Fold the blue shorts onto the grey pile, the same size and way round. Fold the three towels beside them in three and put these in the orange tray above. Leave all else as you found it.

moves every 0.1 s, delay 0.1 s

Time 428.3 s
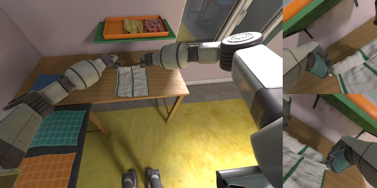C554 R501660441497597525487475596000t523550651i530569653m506570653e589561340 L440660437498597525506525403000t522448651i530429654m506435651e381600301 E494554

R503516476496500499500 L503517477496500500500
R503519478495500499500 L502519479495500500500
R502520481495500499500 L503520482496500500500
R502521485496500499500 L502521484496500499500
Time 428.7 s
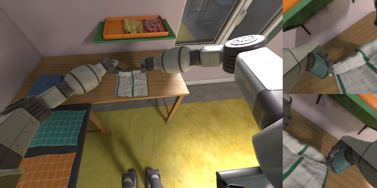C554 R502667430497598519487481597000t523550651i530569653m506570653e592563339 L442667426499598519506519402000t522448651i530429654m506435651e378603297 E494554

R501520487497500500500e499506499 L502520487496500499500
R501517490497500500500 L501516491497500500500
R501512493 L501513493498500500500
L501508496
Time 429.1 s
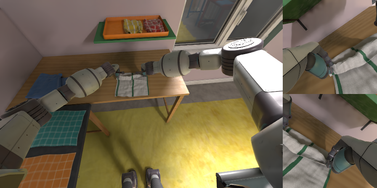C554 R503674425498599515487485598000t523550651i530569653m506570653e592565338 L442674421499599515506515401000t522448651i530429654m506435651e378605294 E494554

R500503499
hold
hold
hold
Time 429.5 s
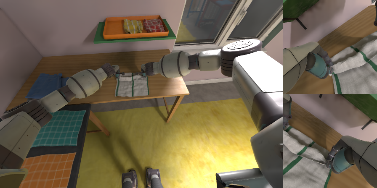C554 R503675425498599514487486598000t523550651i530569653m506570653e592566338 L442675421500599514506514401000t522448651i530429654m506435651e378606294 E494554

hold
R500499496499500500500 L500500497e497497501
R501500492 L500500493499500500500
R502500488 L500500489
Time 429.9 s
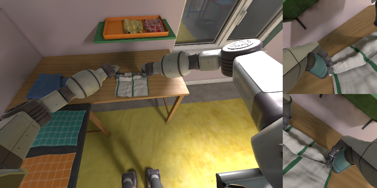C554 R503675423498599513487487598000t523550651i530569653m506570653e592566338 L443675420500599514506514401000t522448651i530429654m506435651e378606294 E494554

R502501487499501499500 L501500488498500500500
R501501487498500499500 L501502489
R501503490497500499500 L501502491498500500500
R502504494497500500500 L500504494497500500500
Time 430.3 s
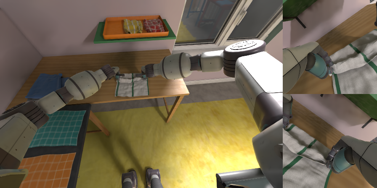C554 R503675419499599512487488598000t523550651i530569653m506570653e594566337 L443675416500599512506512401000t522448651i530429654m506435651e375606292 E494554

R500505498497501500500 L500505498497499500500
R500507502497501500500 L500507502497499500500
R499509504496501499500e489499505 L500509505496499500500
R500509505497501499500e490499504 L500509506
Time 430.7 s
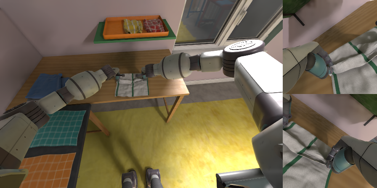C554 R504677417499600508488492599000t523550651i530569653m506570653e594566337 L443678414499600509507509401000t522448651i530429654m506435651e376606292 E494554

R498506505498501500500e491499503 L500507505498499500500
R500504503
hold
L500500500
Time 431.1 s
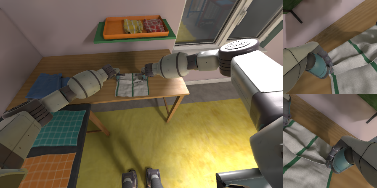C554 R503680419499600505489495599000t523550651i530569653m506570653e590566338 L443681416499600505508505400000t522448651i530429654m506435651e379606294 E494554

hold
hold
R500500499t502521492i499485494m500494498 L500500499t502480492i499517494m500503499
R501500497t500510496i499492497m500498499 L500500497t501491497i500509497m500499501
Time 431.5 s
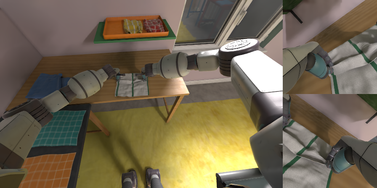C554 R504680419499600505489495599000t523550651i530569653m506570653e590566338 L443681416499600505508505400000t522448651i530429654m506435652e379606294 E494554

R501500495t499494501i500504500m500505501 L500500496t499507501i500498500m500491502
R501501495t499492502i500503501m500503501 L500500496t499508502i500499501m500493503
R500501496t499488502i501508501m500506501 L500500496t499513502i500494501m499492502
R500501496t500493502i500504501m500503501 L500500496t500507502i500497501m500497501
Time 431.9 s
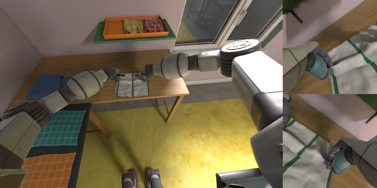C554 R504680418499600505489495599005t522547652i530572654m506573654e592566338 L443681415499600505508505401004t522452652i530429654m506428654e378606294 E494554

R500500496t500494500i500505500m500505500 L500500496t500506500i500495500m500495500
R501500496t500493500i500506500m500507500 L500500497t500506500i500494500m500493500
Rt500491500i500509500m500509500 L500500498t500508500i500491500m500491500
Ri500507500m500507500 L500500499500501500500
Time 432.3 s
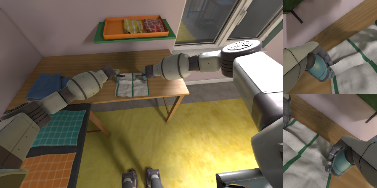C554 R504681416499600505489495599025t521535653i530580654m506581654e593567338 L443681413499600505508506401022t521463653i530421655m506420655e377607293 E494554

hold
hold
hold
hold
R500496500 L501496500
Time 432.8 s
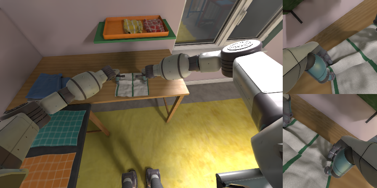C554 R504681416499600505489495599035t521530653i530586654m506586654e593567337 L443681413499600505507506400032t521468654i530416655m506416655e377607292 E494554

R499492499 L501492500499500500500
R499487500499499499500 L500487501
R500486500 L500485501498499500500
R500483502e501486503 L500484501
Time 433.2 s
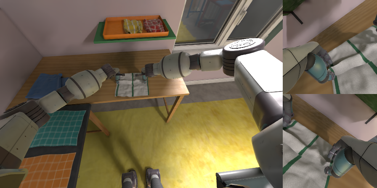C554 R504677416500600504488496599035t521530653i530586654m506586654e593565338 L443677413499600505508505400032t521468654i530416655m506416655e376606293 E494554

R500483502498500500500t500501500i500499500m500499500 L501482503498499500500e498490507
R499482507498501500500 L500483506498500499500e499489509
R499483511498501500500m500499500 L500483511498499499500
R499486514498501500500m500499500 L499487513498499500500
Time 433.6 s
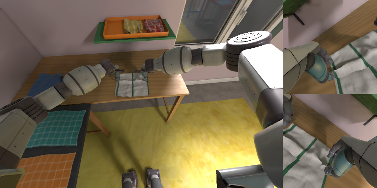C554 R504671417500600503488497599034t521531653i530585654m506586654e594559339 L443671414500600502509502400032t521468654i530416655m506416655e375602295 E494554

R499489515 L499489513498499500500
R500492514499501500500 L498491512
R500494511 L498494510
R500496506 L500497505
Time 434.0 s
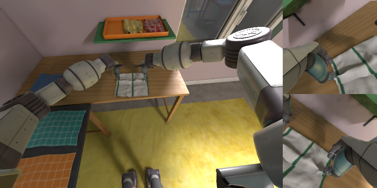C554 R504666423500600500490500599033t521531653i530585654m506585654e591557340 L442666420500600500510500401032t521468654i530416655m506416655e378599299 E494554

L500498502500500500500
hold
L500500500
hold
R500500503499500500500 L500500502
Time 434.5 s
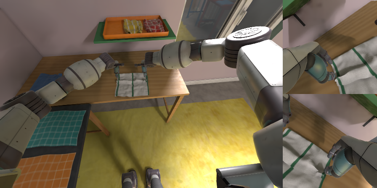C554 R504665424500600501490499599033t521531653i530585654m506585654e591556340 L442665421500600500510500400032t521468654i530416655m506416655e378599300 E494554

R500500507 L499500506
R501500512e491498503 L498501511
R502502517e489499504 L497502516499500500500
R501503520499500500500 L497503519
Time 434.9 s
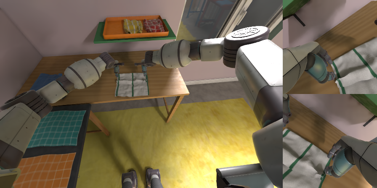C554 R504666426500600500490500600033t521531653i530585654m506585654e589556341 L442666423500600500510500400032t521468654i530416655m506416655e380599301 E494554

R501506522 L498505521
R501507523499500500500 L498507521
R500507522 L497507521500500500500
R500511519 L498511518
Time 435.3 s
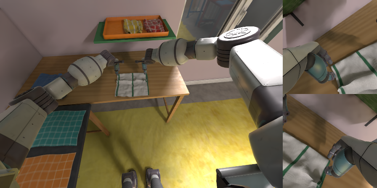C554 R504667435500600498490502599033t521531653i530585654m506585654e584558342 L441667431500600498510498401032t521468654i530416655m506416655e386598306 E494554

R500517517 L498516517
R500519513e483512503 L499519513e515501509
R500518508 L499518508
R500515503 L499516503
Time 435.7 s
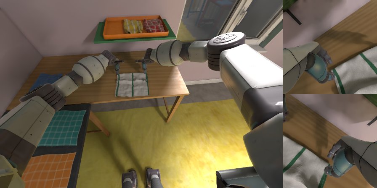C554 R504672441500600497490503599033t521531653i530585654m506585654e577563343 L440672437501600498510498401032t521468654i530416655m506416655e393598310 E494554

R500513500 L500514499
R500508499 L501509499
R500504500
hold
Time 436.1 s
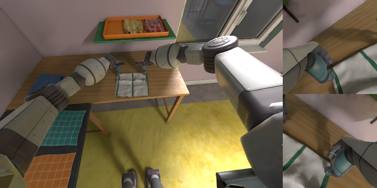C554 R504678442500600498490502599033t521531653i530585654m506585654e575566343 L440679438500600498510498400032t521468654i530416655m506416655e395600310 E494554

hold
hold
L500501500
R500504500 L500505500
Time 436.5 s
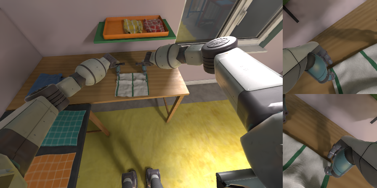C554 R504679442500600498490502599033t521531653i530585654m506585654e574566343 L440679438500600498510498400032t521468654i530416655m506416655e395600310 E494554

R500510500 L500510500
R500514499 L500513500
R500512500 L500513500
R500508501 L499509500
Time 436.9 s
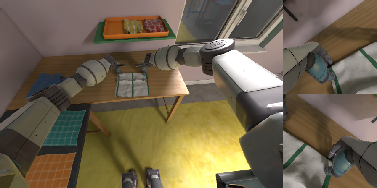C554 R504682442500600498490502599033t521531653i530585654m506585654e573569343 L440682438500600498510498400032t521468654i530416655m506416655e396601310 E494554

R500506500 L499507499
R500505499
R500506500 L500506499
R500505501 L500505500t500501500
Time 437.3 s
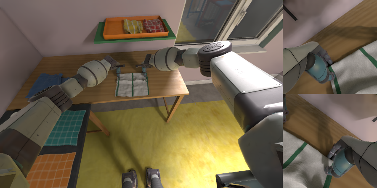C554 R504684443500600498490502599033t521532653i530585654m506585654e572571343 L440683439500600498510498400032t522468653i530416655m506416655e398602311 E494554

Rt501499500i500499500
R501504501 Lt500502500i500501499
hold
R500503501 L500504500t500502500
R500502500t502500500 L500503501
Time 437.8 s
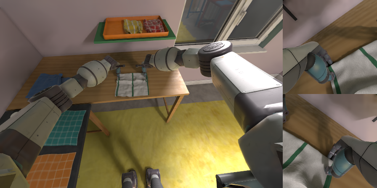C554 R504684443500600498490502599033t521532653i530585654m506585654e572571343 L440683439501600498510498400031t521467653i530416654m506416655e397602311 E494554

Ri500499501
Lt500503501
hold
hold
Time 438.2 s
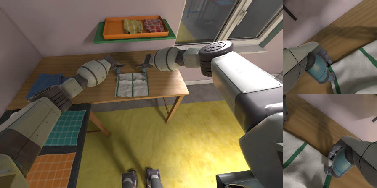C554 R504683442500600499490501599032t522532653i530584655m506585654e573570343 L440683439500600498510498400032t521468653i530416654m506416655e397602311 E494554

hold
Rt499499500i500497499 Lt500499500i500501500m500502500
R501503500t500506499i500494498m500498499 L500504499t500495499
R501504500t500512498i500490498m500496499 Lt500499500i500499501
Rt501518496i500488497m500494499 L499505500t500498500i500499500
R500504501 L499505500t501492498i500505499m500503499
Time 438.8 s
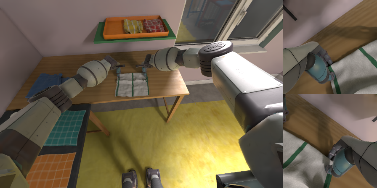C554 R504684442500600498490502599019t522539652i530576653m506582653e573570343 L440683438500600498510498400030t521467653i530416655m506417654e397602311 E494554

Rt500505499i500497500 Lt500499500i500501500m500501500
R500503501t500497501i500501501 Lt501495499i500504499m500502499
R500504500t499495502i500502501m500500501 L500505500t500503501i500499500m500498500
Rt499494502i500503501 L500506500t500504501
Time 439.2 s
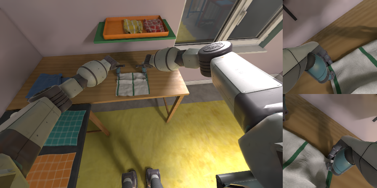C554 R504684442500600498490502599007t522547650i530571652m506578653e572571343 L440683439500600498510498400024t522464652i530420654m506419654e397602310 E494554

Rt499494502 Li500498501m500498501
R500505500 Lt500504502
Rt500494502i500502502 Lt500505501
Ri500503502m500501501 L500507499t500501501i500502500m500502500
Rt500493502i500505501m500502501 Lt500497499
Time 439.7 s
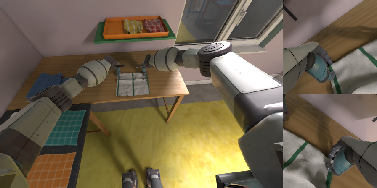C554 R504684443500600498490502599011t522543652i529572653m506578654e572571343 L440683439500600498510498400027t522464653i530418655m506417655e398602311 E494554

Rt500493502i500508501 L500506499t501493499i500505499m500503499
R500505500t500493501i500508501m500502500 Lt500501501i500501500m500501500
Rt500492501i500507501 L500505501t500503501i500499500
R501504501t500492501i501507501m500502500 Lt500504501
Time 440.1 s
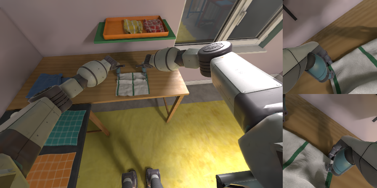C554 R504684443500600498490502599017t521540652i529576654m506580654e572571343 L440683439501600498510498400021t522462653i530421654m506420654e397602311 E494554

Rt500494502i501505502m500500501 Lt500500501i500501500
Rt501501500i500501500 L500505500t501494499i500505499m500502499
Rt501509498i500495499m500497499 Lt501488497i500508498m500504498
R500504501t502516496i500491497m500495498 Lt501487496i500507498m500505498
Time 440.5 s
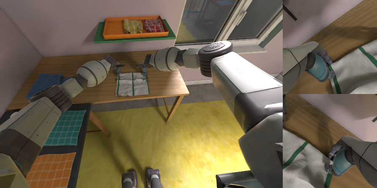C554 R504684442500600498490502599022t521537653i530579654m506580655e573571343 L440683439500600498510498400021t521462653i530422654m506420654e397602311 E494554

R500503501t502520494i500487496m500493497 Lt501486496i500508498m500505499
Rt502518494i499489496m500494498 Lt501489496
R501502500t501510496i499493498 Lt501492498m500503500
R500503500t501507498i500494499m500498500 L500504499t501496499
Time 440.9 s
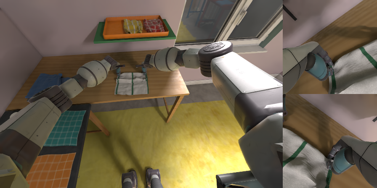C554 R504684442500600498490502599001t523551650i530571652m506573652e573571342 L440684438500600498510498400003t522450650i530428653m506426653e397602310 E494554

R500504500t500503500i500496500m500500501 L500505499t501499501i499503500m500500501
Rt500500501i500498500 Lt500502501i500501500
R501505499t500499501i500499500m500500501 L500506499t500503502m500499501
R501506499t499497501i500500501 L500507499t500504501i500500501
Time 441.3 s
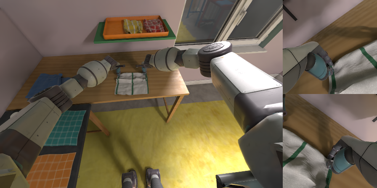C554 R504684443500600498490502599001t522550651i530571653m506574653e572571343 L440684439500600499510499400003t522450651i530427653m506426654e397602311 E494554

Rt499496502i500501501m500500501 Lt500505502
Rt499495502 Li500500501
Rm500501500 Lt500504501i500499500
Rt500494501i500502500m500501500 Lt500505501i500498500m500499500
R500506500i500502501m500500501 L500507499t500506502i500499501m500500501
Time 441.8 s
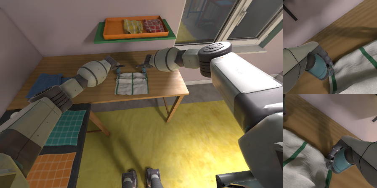C554 R504684443500600499490501599003t522549652i530571654m506574654e572571343 L440684439501600499510499400005t522452651i530427654m506426654e398602311 E494554

Rt499494502 L500506500i500499500m500499500
R500505500i500503501m500501501 L500506500t500500501i500502499m500501499
R500504500t500501500i500501500m500499500 L500505500t501494498i500506498m500503498
Rt501507498i500496499m500497499 Lt501488496i500510497m500505498
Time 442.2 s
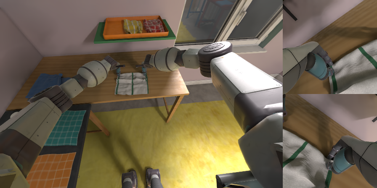C554 R504684443500600499490501599006t522547652i530572654m505574654e572571343 L440684439501600499510499400005t522452652i530428654m506426653e398602311 E494554

Rt501512496i500492497m501495498 Lt502482493i499513496m500507498
Rt502519493i500487495m501493497 L499504501t503479491i499515494m500506498
Rt503523491i500484494m501492497 Lt503478491i499515494m500505498
Lt504477491i500516494m500505499
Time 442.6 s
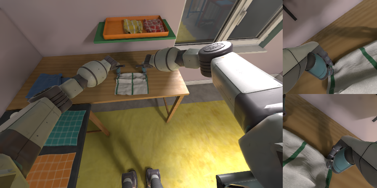C554 R504684442500600498490502599000t522551651i530570653m506571653e573571343 L440684438500600498510498400000t521450651i530430653m506431652e397602310 E494554

Rt502523490i499484494
Rt502523490i498483493m500492497 Lt504477490i499517493m501506498
Rt502524490 L500505500t503476490
R501505500 L500506500i499518493
Ri500482493
